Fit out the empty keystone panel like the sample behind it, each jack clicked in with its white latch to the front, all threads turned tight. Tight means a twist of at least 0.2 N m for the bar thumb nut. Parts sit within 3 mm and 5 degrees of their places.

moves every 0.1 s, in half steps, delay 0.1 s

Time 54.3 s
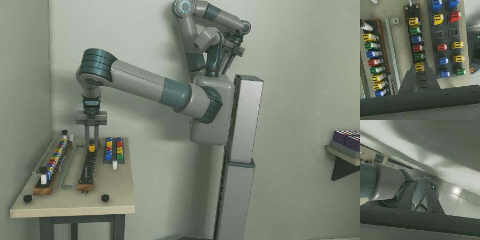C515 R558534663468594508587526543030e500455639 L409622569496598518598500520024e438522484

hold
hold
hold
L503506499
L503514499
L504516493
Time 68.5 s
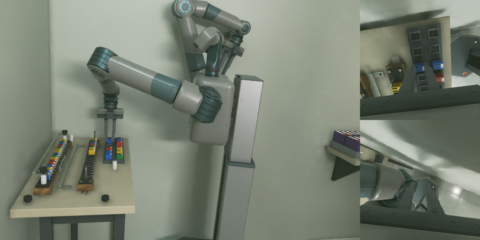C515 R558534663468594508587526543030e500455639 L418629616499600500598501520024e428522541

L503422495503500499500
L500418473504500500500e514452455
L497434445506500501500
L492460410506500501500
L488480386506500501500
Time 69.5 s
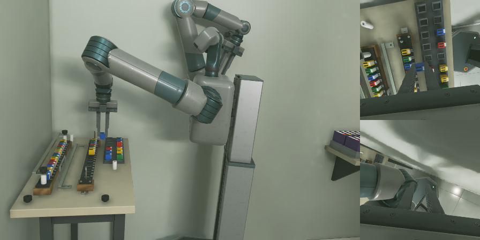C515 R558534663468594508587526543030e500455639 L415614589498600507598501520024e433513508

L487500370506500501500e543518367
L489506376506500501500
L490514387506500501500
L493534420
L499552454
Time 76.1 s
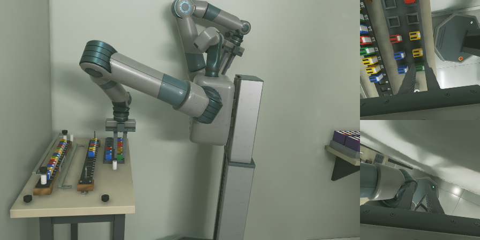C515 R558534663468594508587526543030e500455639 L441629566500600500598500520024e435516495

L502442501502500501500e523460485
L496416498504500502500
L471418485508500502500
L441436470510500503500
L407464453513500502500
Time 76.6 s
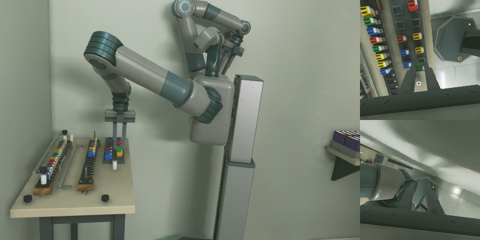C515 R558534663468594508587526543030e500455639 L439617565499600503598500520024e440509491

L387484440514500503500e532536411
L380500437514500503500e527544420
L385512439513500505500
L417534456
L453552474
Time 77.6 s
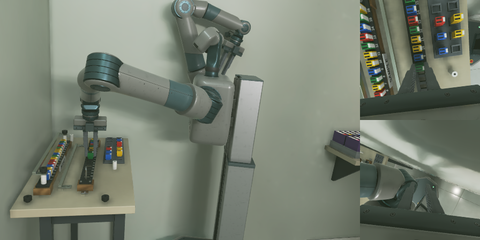C515 R558534663468594508587526543030e500455639 L412624551497599514598500520024e445523470

L500508509471500494500
L501508512470500494500
hold
L501498507
hold
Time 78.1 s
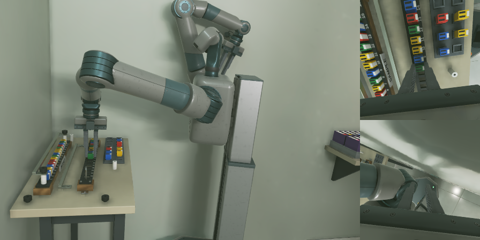C515 R558534663468594508587526543030e500455639 L412625552500600499598500520024e439523479

hold
hold
L501512503
L502526501
L503530499
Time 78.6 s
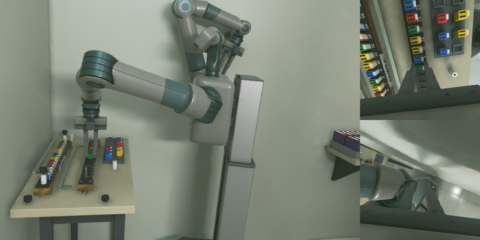C515 R558534663468594508587526543030e500455639 L412626552500600499598500520024e439523480

hold
L502512501
L502496501
L502492501
hold
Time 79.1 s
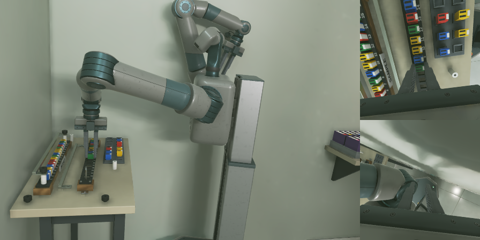C515 R558534663468594508587526543030e499455639 L412626552500600500598500520024e439524479

hold
hold
hold
hold
L502492501500500500513
hold
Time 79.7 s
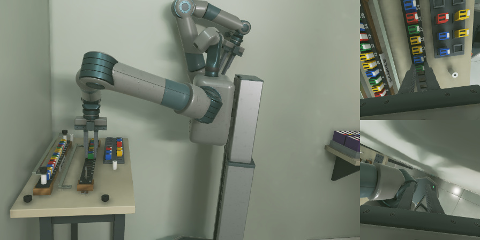C515 R558534663468594508587526543030e500455639 L412626552500600500598500520024e439523479

L502492501
hold
L503484504
L505458507
L519444525e506464514
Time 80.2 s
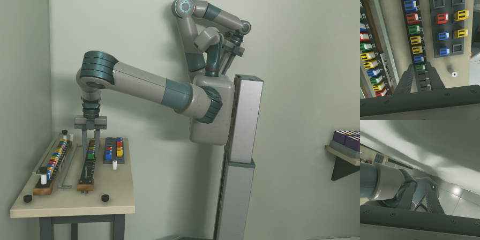C515 R558534663468594508587526543030e500455639 L412625552500600500598500520037e440523479

L539450551e497460537
L558470576
L568486595
L573494604
L574498607
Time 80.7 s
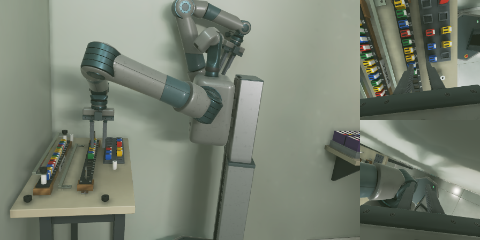C515 R558534663468594508587526543030e500455639 L419617562500600500598500520037e439516486

L575502603e472482604
L574504602
L566516587
L547534562
L527540534
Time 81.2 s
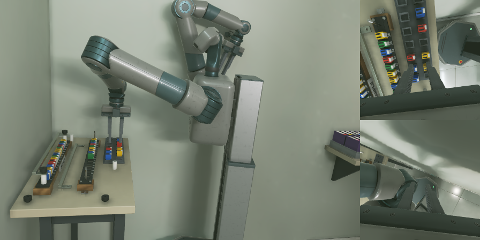C515 R558534663468594508587526543030e500455639 L434618582500600500598501520037e433512507

hold
hold
L502502501
hold
hold
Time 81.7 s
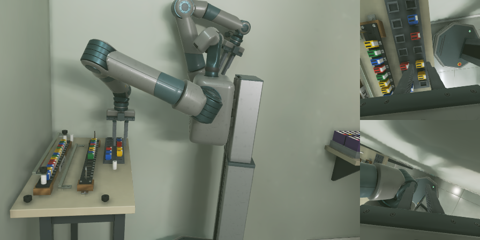C515 R558534663468594508587526543030e500455639 L437623587500600500598500520037e431515512

hold
hold
L501518498
L501536498
L503542499
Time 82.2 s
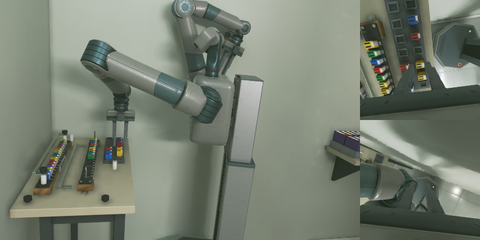C515 R558534663468594508587526543030e500455639 L437624587500600500598500520037e431516513

L502532501
L502516501
hold
hold
L503498499500500500463
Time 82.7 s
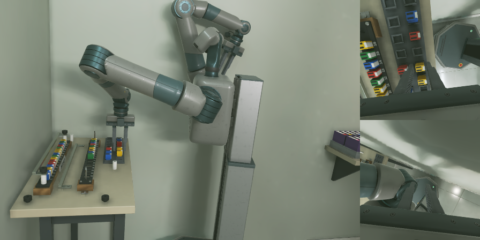C515 R558534663468594508587526543030e500455639 L437630587500600500598500520037e429520514

Le501496503
hold
hold
hold
L502488501
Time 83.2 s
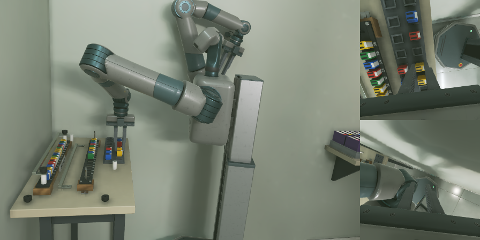C515 R558534663468594508587526543030e500455639 L437629587500600500598500520024e429519514

L502474501
L500446500
L500422496502500501500
L489420477504500502500
L477434452506500501500e532470420
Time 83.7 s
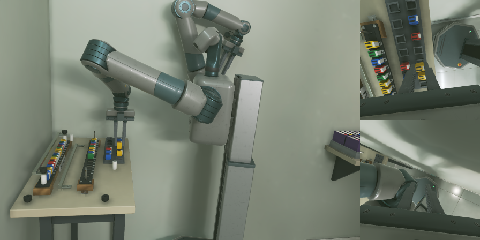C515 R558534663468594508587526543030e500455639 L437621587500600501598500520024e431515512

L460460424508500502500e533492391
L449480402511500501500e538510373
L442492390510500503500
L440498384510500503500
L440498384508500502500
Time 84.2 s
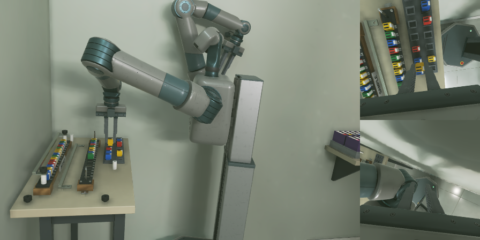C515 R558534663468594508587526543030e500455639 L427614570499600507598500520024e438513491

L441500387508500502500
L443504392508500502500e553538397
L449514402507500504500e548536414
L464534430
L480552461
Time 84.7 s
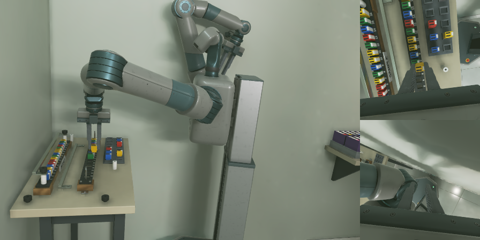C515 R558534663468594508587526543030e500455639 L415616548498599513598500520024e448521467

L494552486
L499542497
L503524495
L505512489498498499500
L504508497484498496500
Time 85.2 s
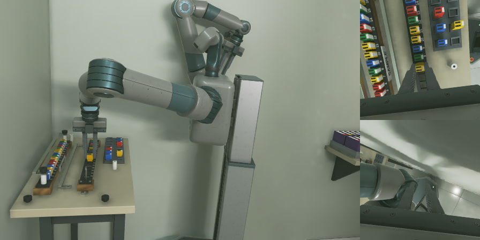C515 R558534663468594508587526543030e500455639 L414624545497599514598501520024e449527464

L502510510470498494500
L501510512470500494500
hold
L501504507494500499500
hold
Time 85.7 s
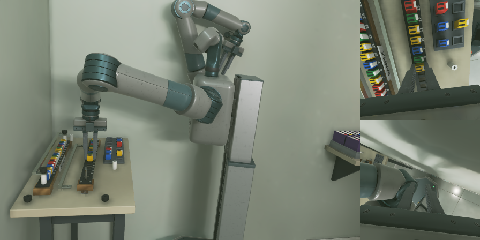C515 R558534663468594508587526543030e500455639 L414625546500600500598500520024e443524473

L503496504
hold
L501506503
L502522501e495510502
L501530498e494512504
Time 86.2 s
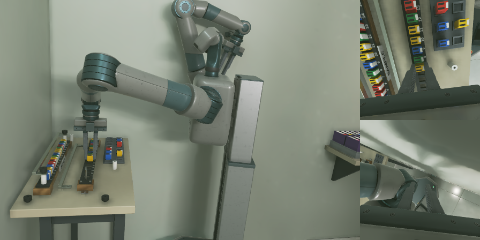C515 R558534663468594508587526543030e500455639 L414626546500600499598500520024e442524474

L501532498e494512504
L503520499e496514498
L503502499e501502498
L503494499
L503492499
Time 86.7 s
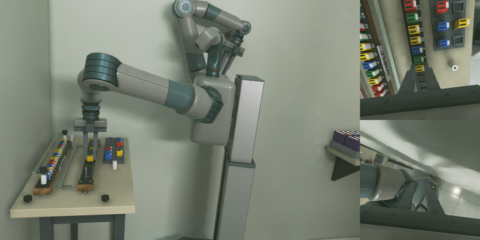C515 R558534663468594508587526543030e500455639 L414626546500600500598500520024e442524474

hold
hold
hold
hold
L502492501500500500513
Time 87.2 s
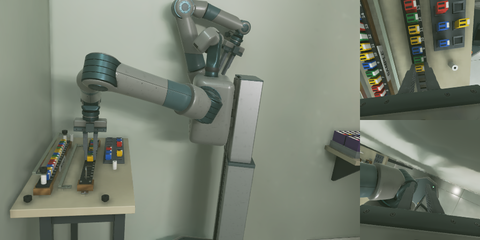C515 R558534663468594508587526543030e500455639 L414626546500600500598500520024e443524474

hold
hold
L502498501
L501494503
L504468509
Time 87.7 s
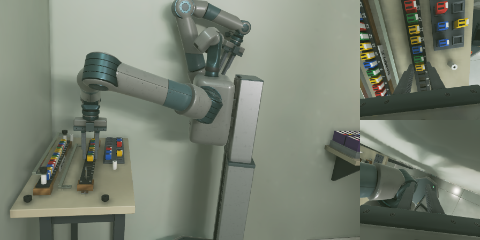C515 R558534663468594508587526543030e500455639 L414625545500600500598500520037e443523473

L510444525
L521442560
L532460597e469464578
L541482626e454470609
L543494641e449476627
